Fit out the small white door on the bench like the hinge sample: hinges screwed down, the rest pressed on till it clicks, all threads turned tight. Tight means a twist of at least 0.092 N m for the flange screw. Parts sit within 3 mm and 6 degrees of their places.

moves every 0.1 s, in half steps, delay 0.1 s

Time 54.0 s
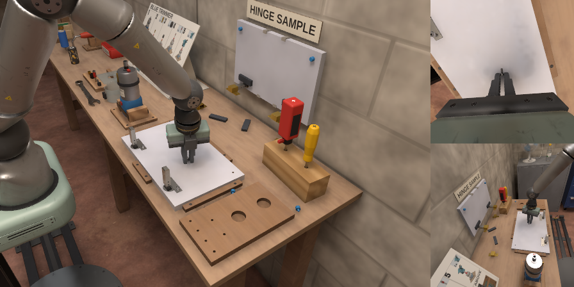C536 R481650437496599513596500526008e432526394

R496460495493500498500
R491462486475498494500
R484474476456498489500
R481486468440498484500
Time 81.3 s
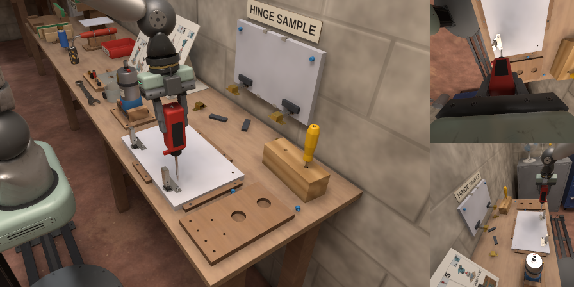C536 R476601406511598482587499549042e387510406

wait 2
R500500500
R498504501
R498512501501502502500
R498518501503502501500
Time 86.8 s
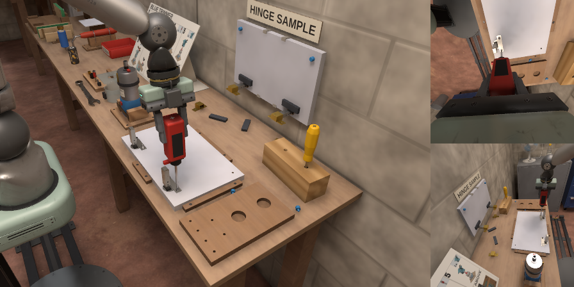C536 R476608406510598482587500550042e390510405

R498502501
R498500501
R498498501
R501498502503500501500
R501498502503498501500
R499496503503498501500
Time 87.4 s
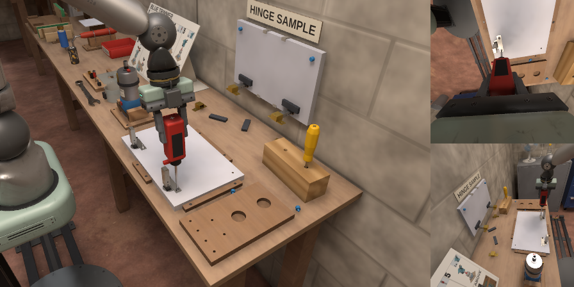C536 R476608406510598483587500550042e390510405

hold
R499492503
R501488502
R501488502
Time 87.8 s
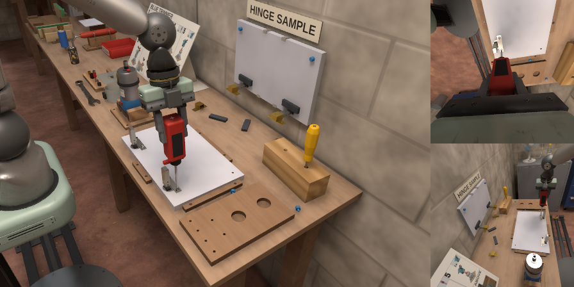C536 R476608406510598483586500550042e390510405

R499494498
hold
R500498500
hold
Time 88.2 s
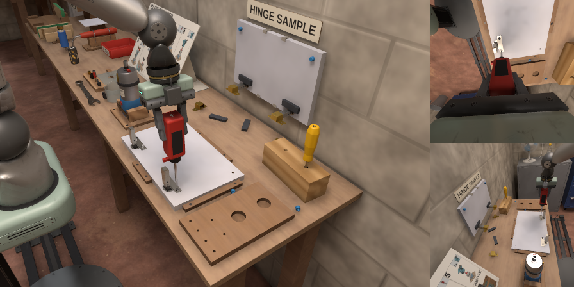C536 R476607406509598484586500550042e389510405

hold
R500494500
R499490503
R494480508
R487472519
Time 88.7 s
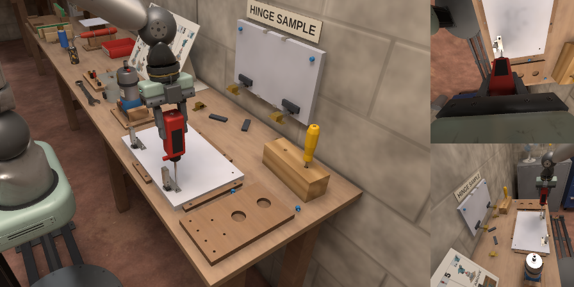C536 R476605407509598484586500550042e389510405

R476476537
R469486548
R476494537
R486496521
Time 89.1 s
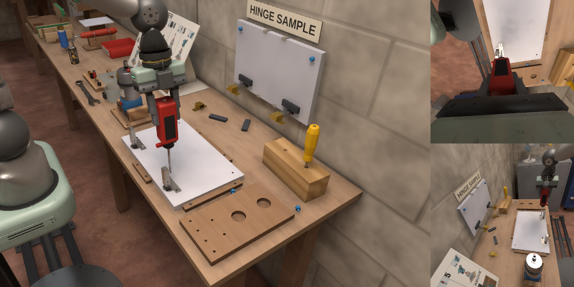C536 R471601415510598484586500551042e383510407

R496498508
R499498503
hold
hold
hold
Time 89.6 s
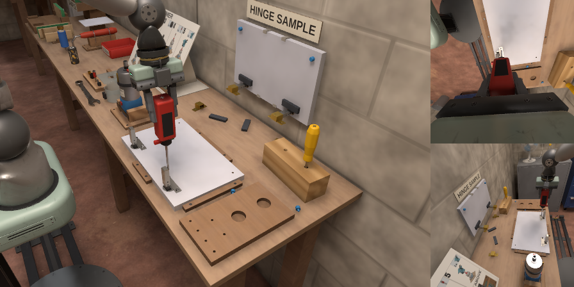C536 R470601417510598484586500550042e382510408

R500500500
R499504498
R499512498
R497520499
R497520499
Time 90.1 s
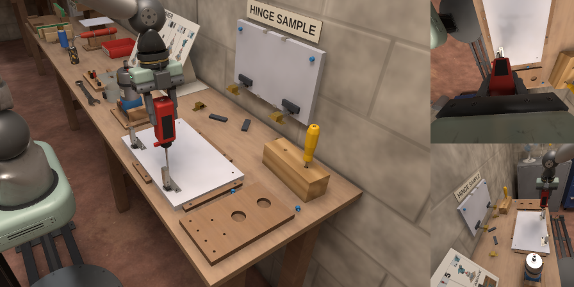C536 R470603416510598484586500550042e383510408

R500516500
R500510500
R500508500
R499506503502500499500
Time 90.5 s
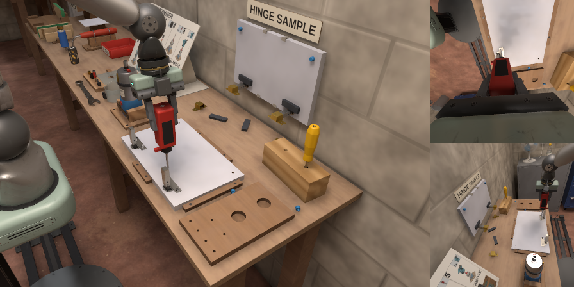C536 R469606416510598483586500550042e384510407

hold
hold
R500508500
hold
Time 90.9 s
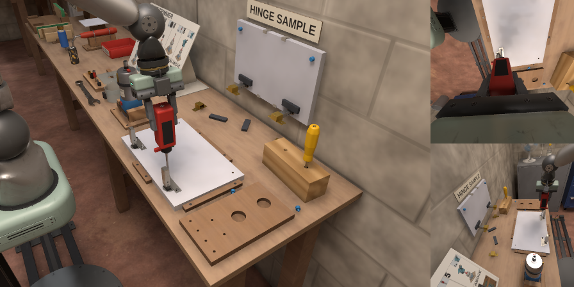C536 R469607416510598483586500550042e384510407

hold
hold
R501508502
hold
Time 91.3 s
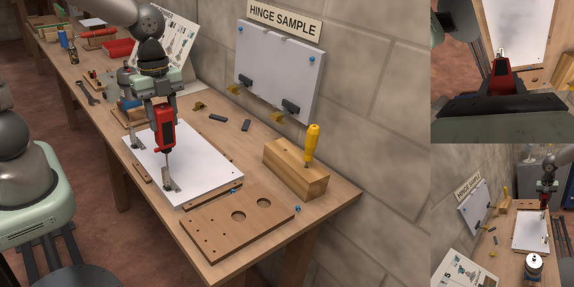C536 R469607416510598483586500550042e384510407

hold
hold
R499508503
hold
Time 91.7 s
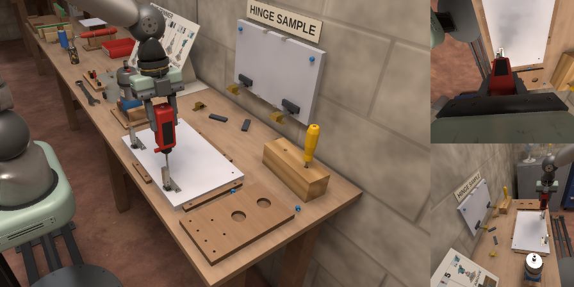C536 R469607416510598483586500550042e385510407

R500508500
hold
hold
R501508502
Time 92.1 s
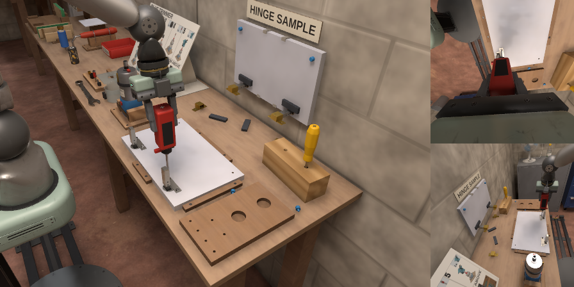C536 R469607416510598483586500550042e384510407

hold
hold
hold
R498508501
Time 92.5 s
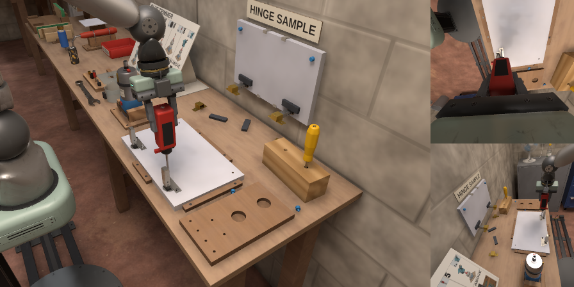C536 R469607416510598483586500550042e385510407

hold
R501508502
R501508502
hold
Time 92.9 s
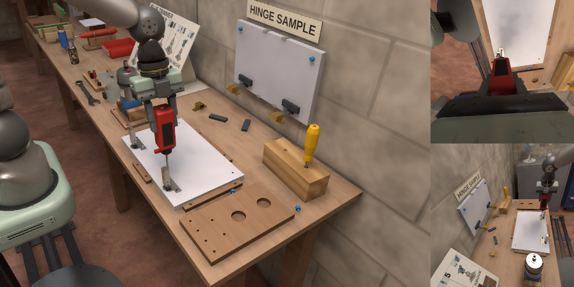C536 R469608416510598483586500550042e385510407

hold
R500508500
hold
R501508502
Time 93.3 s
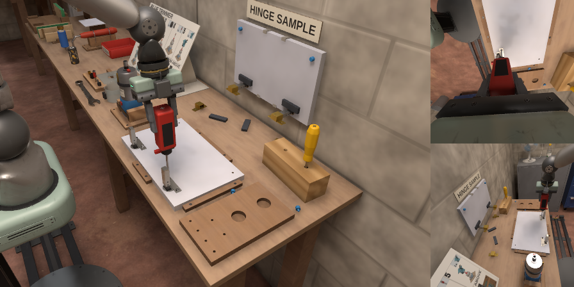C536 R469608416510598483586500550042e385510407

hold
R501508502
hold
R498508501
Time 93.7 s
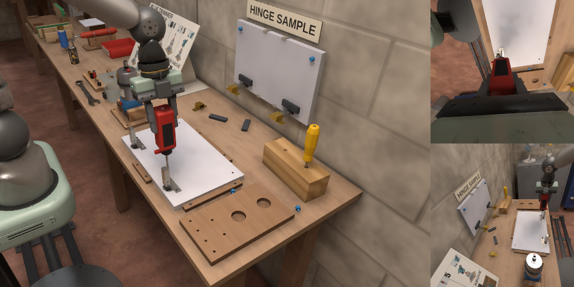C536 R469608416510598483586500550042e385510407

hold
hold
R501506502
hold
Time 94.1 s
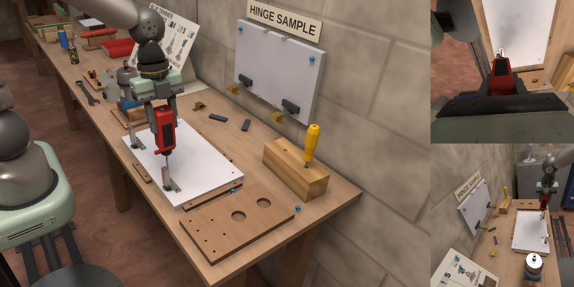C536 R469608416510598483586500551042e385510407

hold
hold
hold
hold
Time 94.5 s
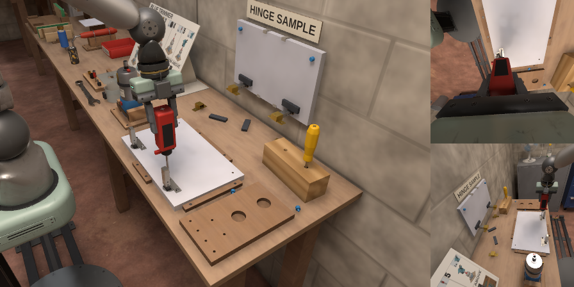C536 R469608416510598483586500551042e385510407

hold
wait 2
R500504500
R500502500
hold
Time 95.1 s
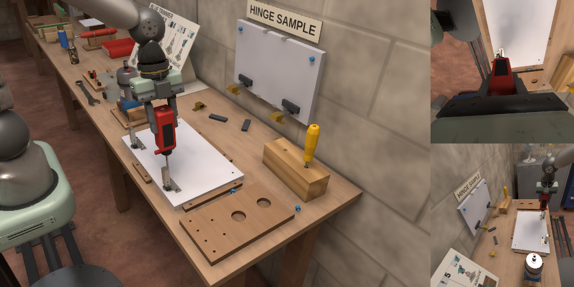C536 R469608416510598483585500552042e385510407

R498500501
R498500501503500501500
R501498502503498501500
hold
R499496503
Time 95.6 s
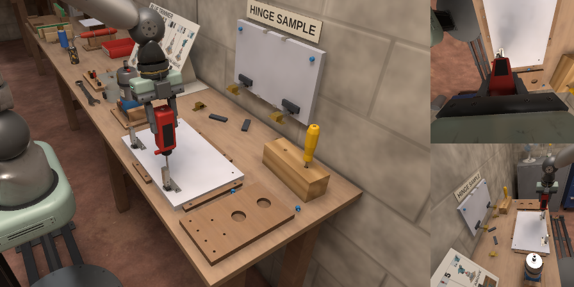C536 R470608416510598483585500553042e385510407

R499492503
R499488503
R501488502
hold
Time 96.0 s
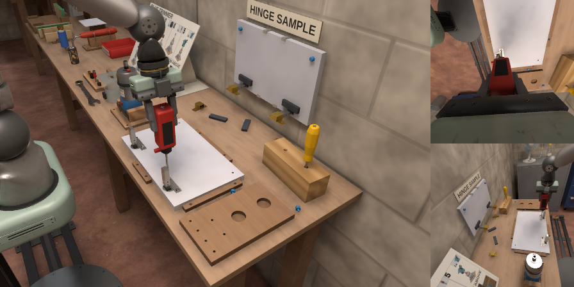C536 R469607416510598484585500553042e384510407

R500498500
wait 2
R500494500
R499488503
R490478514
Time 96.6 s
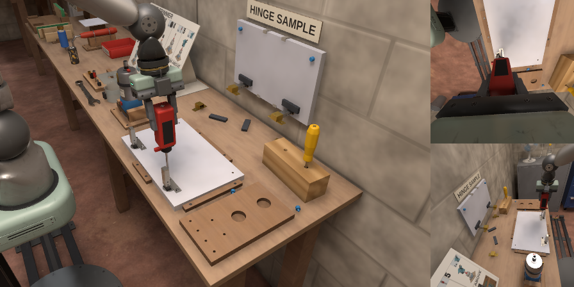C536 R469606416510598484585500553042e384510407

R477472533
R460478559
R444488581e460502519
R436494594e462502519
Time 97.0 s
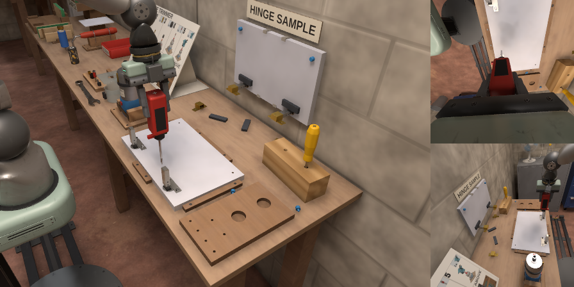C536 R463602426510598484585500553042e378510409

R434496595e470502512
R439498591e481502506
R446498581e489502504
R465498554
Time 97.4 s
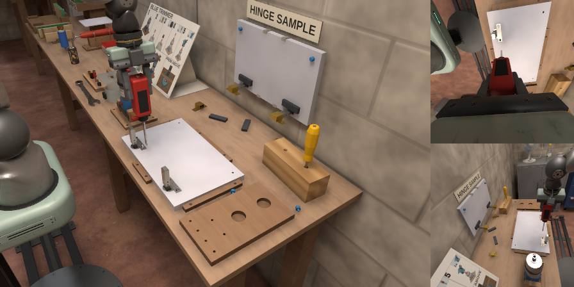C536 R449601446510598484585500553042e371510412

R481498527
R493498511
hold
hold
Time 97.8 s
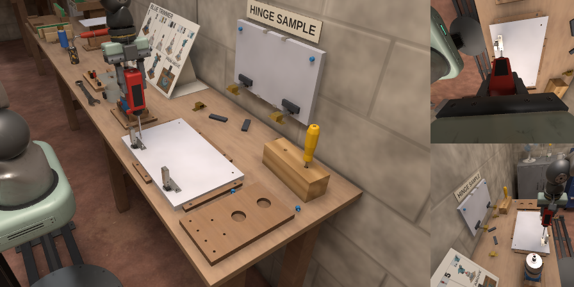C536 R445601452510598484585500553042e371510412

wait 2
R500502500
R500506500
R500512500
R500518500
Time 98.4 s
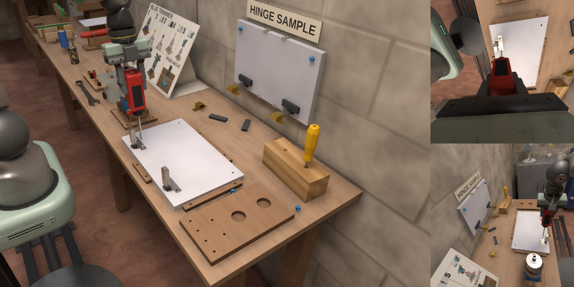C536 R445602452510598484585499552042e371510412

R502520499501498502500
R502516499
R500510500
R498508501
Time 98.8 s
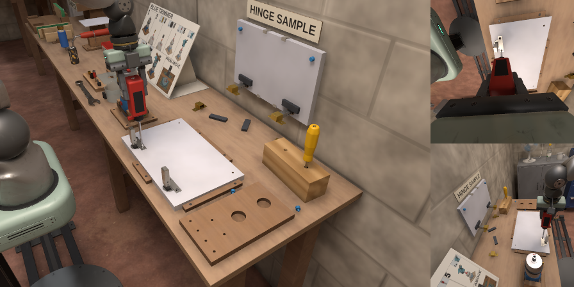C536 R446606452509598485585500553042e375510412

R500510500
hold
R498510501
R496510501
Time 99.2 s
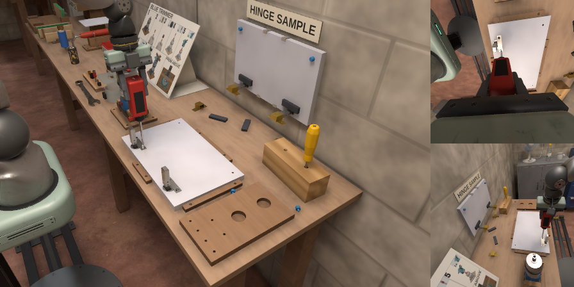C536 R446606452511598484585499553042e375510412

hold
R497510505
hold
R500510500
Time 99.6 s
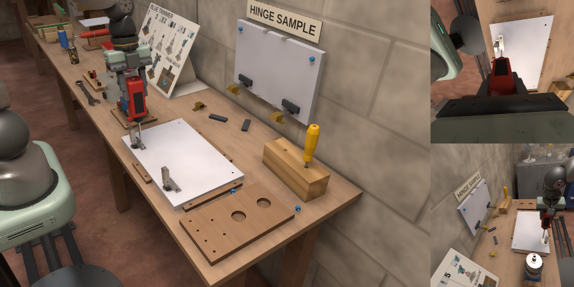C536 R446606452509598484585501553042e376510412

R497510499
R496510501
hold
hold
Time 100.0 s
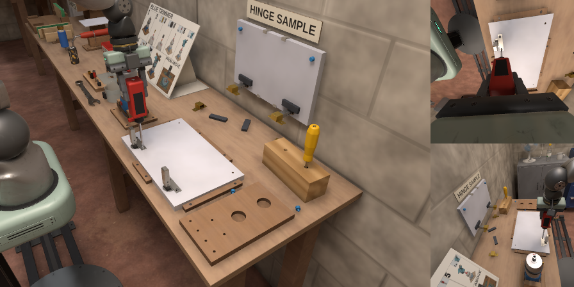C536 R446607451510598482585501553042e376510412

R501510502
hold
hold
hold
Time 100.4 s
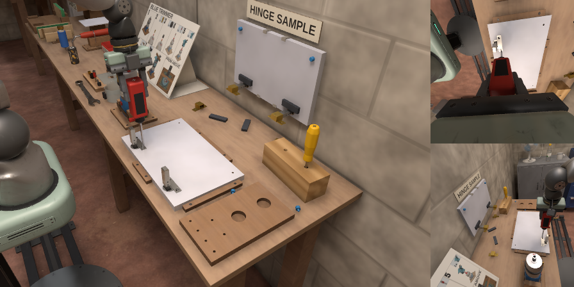C536 R446607452512598484585499553042e375510412

hold
hold
R499506503
hold
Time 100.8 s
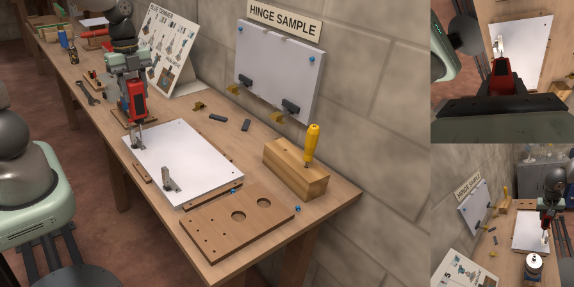C536 R446608452510598484585500553042e376510412

hold
hold
hold
R499506503
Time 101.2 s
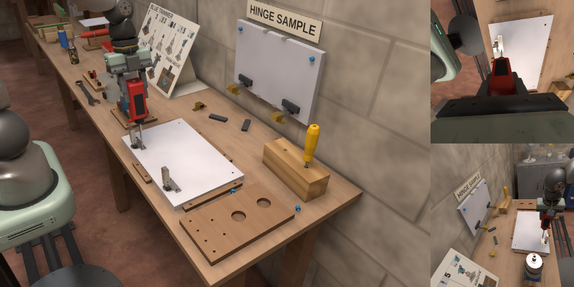C536 R446608452510598483585500553042e376510412

hold
R499506503
hold
R498506501
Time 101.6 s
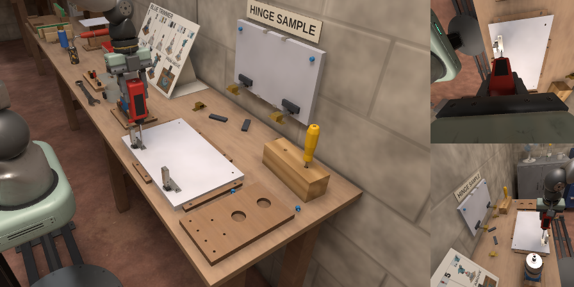C536 R446608452510598483585500553042e376510411

hold
R499508503
hold
hold
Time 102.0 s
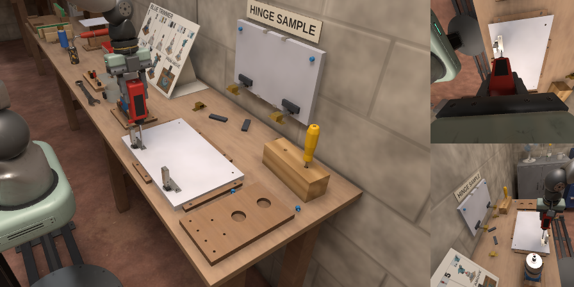C536 R446608452510598484585500553042e376510411

hold
hold
hold
hold
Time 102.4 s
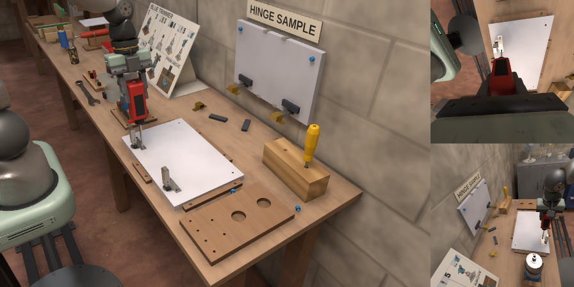C536 R446608452510598483584500554042e377510411

hold
hold
hold
R498504501
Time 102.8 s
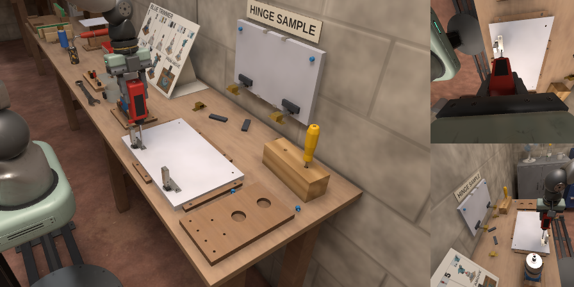C536 R446608452511598484584500555042e376510412

hold
R498502501
R499500503
R499500503503502501500
R499500503503498501500
hold
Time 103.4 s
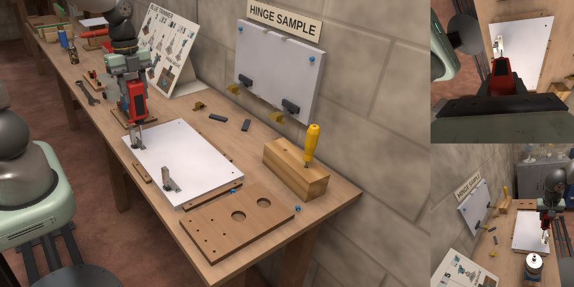C536 R446608452511598484584500555042e376510412

R499498503
R499494503
R499490503
R499488503
R500492500
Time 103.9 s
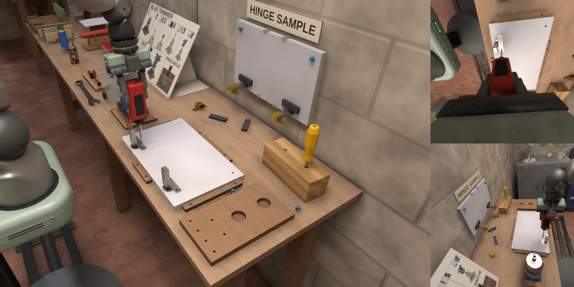C536 R446608452511598484583500555042e375510412

hold
hold
R500498500
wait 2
R500494500
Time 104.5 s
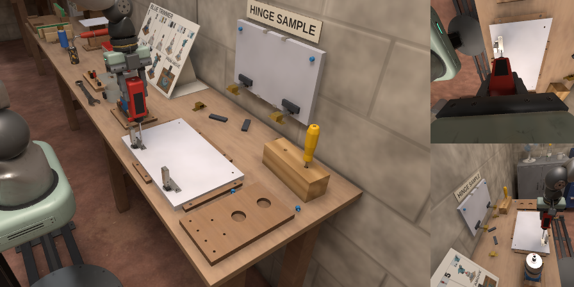C536 R446607452510598485583500555042e375510412

R498488501
R494480508
R487472519
R476476535
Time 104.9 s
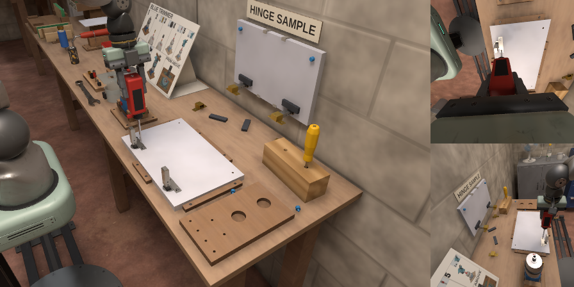C536 R445604453510598485583500555042e373510412

R467484547
R473492538
R486496521
R494500508
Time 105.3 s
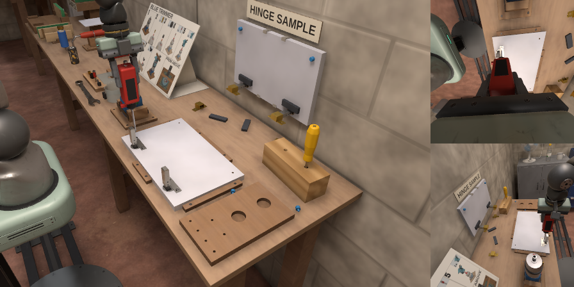C536 R439601461511598485583500555042e372510412

hold
R500498500
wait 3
R500500500
R500504500
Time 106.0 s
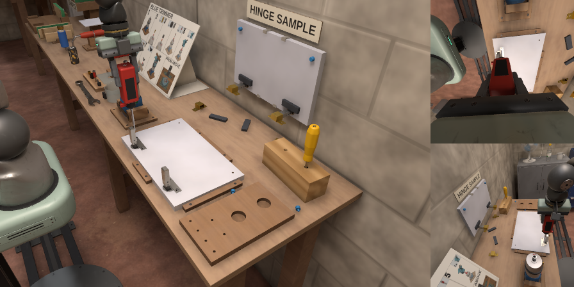C536 R439601462510598485583500555042e373510412

R500514500
R500520500
R500518500
R500514500
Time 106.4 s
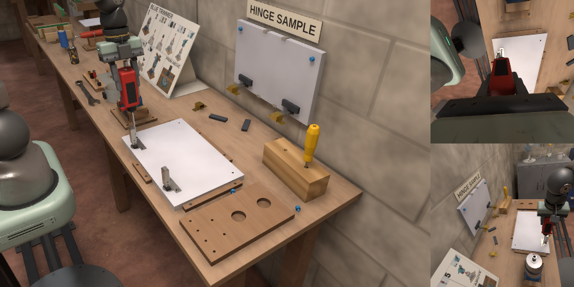C536 R439605462510598485583500555042e375510412

R500512500
R500508500
R500510500
hold
